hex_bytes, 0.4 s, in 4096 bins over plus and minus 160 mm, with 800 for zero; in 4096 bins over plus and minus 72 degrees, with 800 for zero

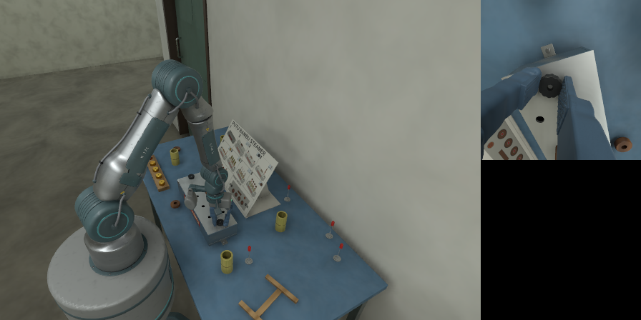R -85 918 816, 0 100 -1, -99 0 10, 27. Base. Camera 1009, 1 60 80, 100 -1 0

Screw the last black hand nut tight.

7787CB8028007FDD02FFF800800800
